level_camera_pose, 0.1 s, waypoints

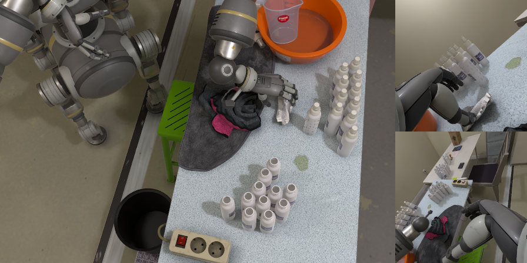R -295 886 686, 80 55 25, -4 46 -89, 81, tips 13 -10 103, 18 89 104, 3 90 105, -11 90 102, -24 88 86. L 122 1163 633, 37 93 -4, -92 38 14, 58, tips 12 -5 104, 18 -75 105, 3 -75 105, -11 -75 102, -23 -76 91. Camera 1234, -8 90 43, 100 9 0
R426722422580555525496546411081t500500500i500500500m500500500r500500500l500500500 L530791408537593496408538514058t500500500i500500500m500500500r500500500l500500500

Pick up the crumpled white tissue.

L533801408527596498404527511047t501494500i500506500m500504500r500505500l500504500
